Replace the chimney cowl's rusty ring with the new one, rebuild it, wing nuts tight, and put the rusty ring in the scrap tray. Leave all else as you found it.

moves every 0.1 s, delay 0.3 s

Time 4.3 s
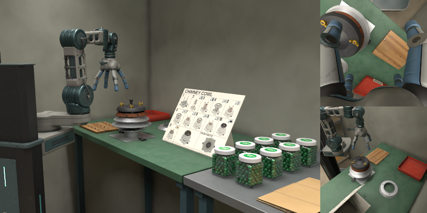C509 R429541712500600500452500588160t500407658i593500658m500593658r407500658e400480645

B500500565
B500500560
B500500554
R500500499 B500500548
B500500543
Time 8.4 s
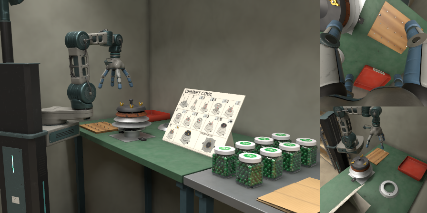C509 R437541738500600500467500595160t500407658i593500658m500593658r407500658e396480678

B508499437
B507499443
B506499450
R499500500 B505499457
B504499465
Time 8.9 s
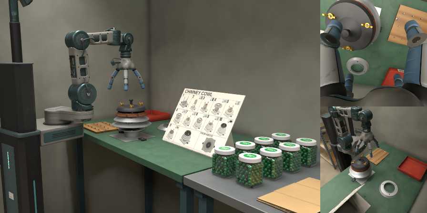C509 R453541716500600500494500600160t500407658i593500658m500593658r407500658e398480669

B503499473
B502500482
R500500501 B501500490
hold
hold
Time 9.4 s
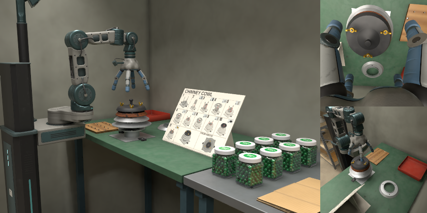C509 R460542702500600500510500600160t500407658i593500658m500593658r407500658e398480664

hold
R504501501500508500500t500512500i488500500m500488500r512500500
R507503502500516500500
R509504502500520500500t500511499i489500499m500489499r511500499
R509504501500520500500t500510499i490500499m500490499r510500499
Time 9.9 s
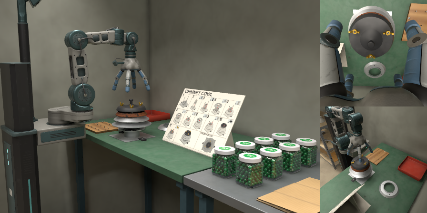C509 R460542700500600500512500599160t500407658i593500658m500593658r407500658e398480664

R509504501500520500500t500512500i489500500m500489500r511500500
R509504502500520500500t500512500i488500500m500488500r512500500
R509504502500519500500t500513500i488500500m500488500r512500500
R509504502500519500500t500512500i488500500m500488500r512500500
R509503502500520500500t500512500i488500500m500488500r512500500
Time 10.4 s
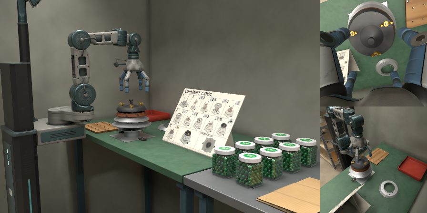C509 R465543701500600500545500590130t500426657i575500657m500575657r425500657e401479667

R508503502500520500500t500512500i488500500m500488500r512500500
R508504502500519500500t500512500i488500500m500488500r512500500
R509504502500519499500t500512500i488500500m500488500r512500500
R509503501500520499500t500512500i488500500m500488500r512500500
R509503502500519500500t500511500i488500500m500488500r512500500
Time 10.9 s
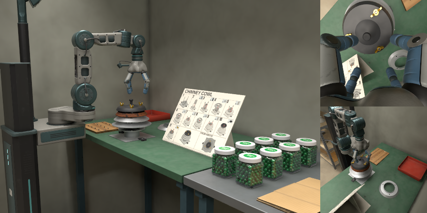C509 R470545702500600500574500567092t500446657i557500658m500557658r443500658e405479670

R509504502500519500500t500505500i489500500m500489500r511500500
R509504502500519500500t500503500i494500500m500494500r506500500
R508503502500520500500i498500500m500498500r502500500
R508504502500518500500t500505499i494500498m500494498r506500498
R505508501500511500500t500501500i498500500m500498500r502500500
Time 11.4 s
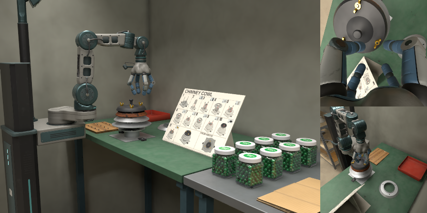C509 R474547703500600500593500536057t500463657i540500658m500540658r460500658e409480673

R502511500
R500513500
R499515500t500499500e502501496
R500517500
R500517499
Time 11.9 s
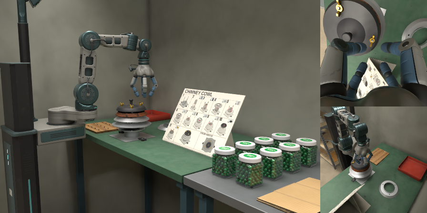C509 R478551704500600500599500512050t500466657i535500657m500535657r465500657e412480675

R500515501
R500512501
R501506500
R501502500
hold
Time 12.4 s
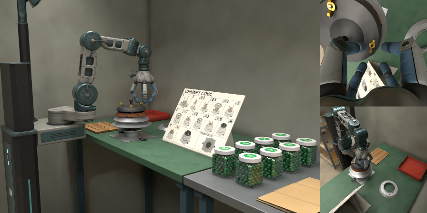C509 R478560704500600500599500512052t500465657i536500658m500536658r464500658e413480675

hold
R502501498
R507502497
R515501498
R521500501
R519500511
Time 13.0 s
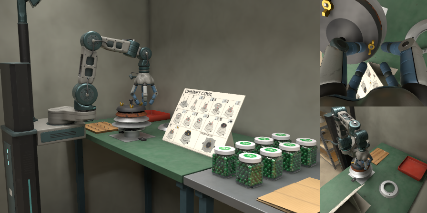C509 R478562704500600500599500512052t500465657i536500658m500536658r464500658e414480675

R513500520
R500500524
R488500522t500503500
R479500513t500501500
R475500502
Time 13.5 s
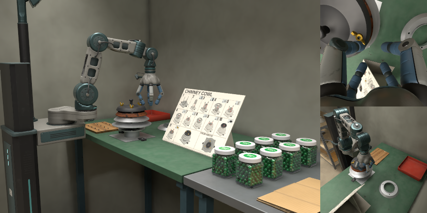C509 R486562706499600500599501512054t500463658i536500658m500536658r464500658e422482679

R479500488t500497501
R488500479t500496501
R501500476t500495501
R513499479
R521499489
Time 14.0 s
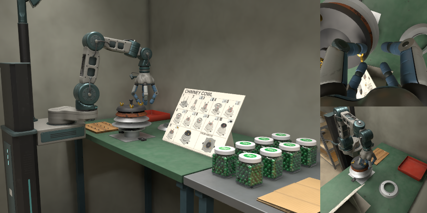C509 R477562711500600500599500512048t500468657i536500658m500536658r464500658e415480678

R524500500
R519500514t500503500
R511500523
R498500524t500505499
R487500521t500504499
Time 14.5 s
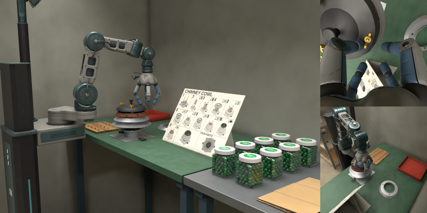C509 R484561703499600500599501512056t500460658i536500658m500536658r464500658e418481677

R477500510
R475500499
R481500486t500497501
R490500478500501500500t500496501e488499483
R503500476t500496501
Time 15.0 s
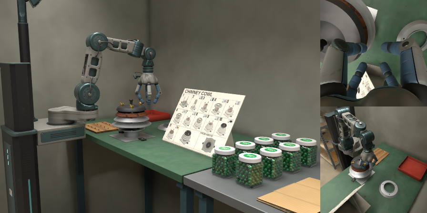C509 R482561712500600500599500513048t500468657i536500658m500536658r464500658e418481681

R514499479
R523500492t500499500
R525500504
R518500515t500502499
R508500523t500504499
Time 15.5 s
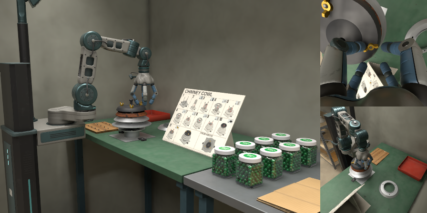C509 R479561703500600500599500512054t500462658i536500658m500536658r464500658e414481675

R495499524t500504499
R485500520t500503499
R477500508
R475500496
R482500484t500497501
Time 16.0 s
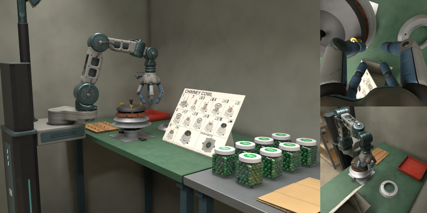C509 R486561710500600500599500512051t500465657i536500658m500536658r464500658e421482680

R493500477
R506500476t500497502
R517500481t500497501
R523500494
R524500507
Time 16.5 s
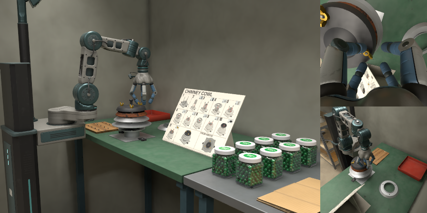C509 R476561707500600500599500512050t500466657i536500658m500536658r464500658e413480676

R516499518t500503500
R506499523t500505499
R493500523t500505499
R482500518t500503499
R476500506
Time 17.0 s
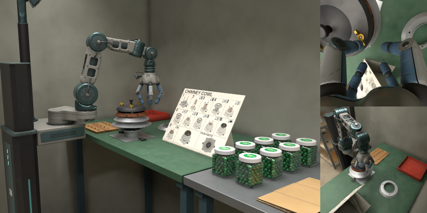C509 R486561706499600500599501512056t500461658i536500658m500536658r464500658e421482679

R476500493
R485500482t500496501
R495500478
R499500484t500496501
Rt500497501
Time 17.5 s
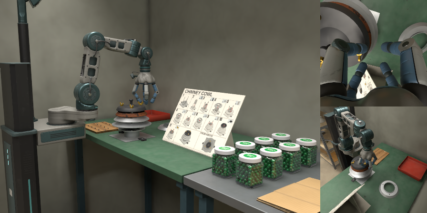C509 R478561711500600500599500512048t500468656i536500658m500536658r464500658e415480679

hold
hold
Rt500501500
hold
R498500501i488500500m500488500r512500500
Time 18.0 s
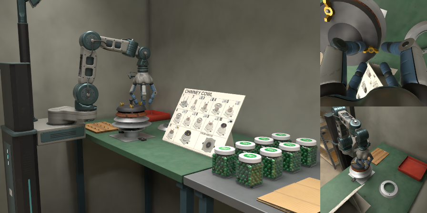C509 R476561705500600500599500512054t500463658i536500658m500536658r464500658e412480676

R493501502t500501499
R490500503i488500500m500488500r512500500
R490498504500501500500t500507499i497500498m500497498r503500498
R494499503t500510498i496500497m500496497r504500497e497500495
R497500501t500509498i496500497m500497497r503500497
R499501499t500502501i498500501m500498501r502500501
